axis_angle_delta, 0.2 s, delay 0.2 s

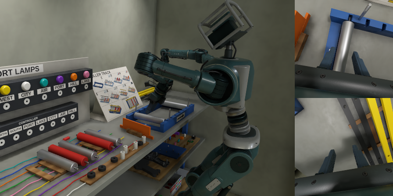R 528 -550 971, 0 0 -100, 90 -43 0, 44. L 413 38 908, 43 -7 -90, -15 -99 0, 44. Base. Camera -70 1342 1365, 35 -90 -27, -93 -37 4

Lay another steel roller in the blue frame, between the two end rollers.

right position: 0.0 0.0 0.0
left position: 1.2 5.6 5.9; rotation: 0.04 -1.00 -0.02 0.8
base: 0.0 0.0 0.0
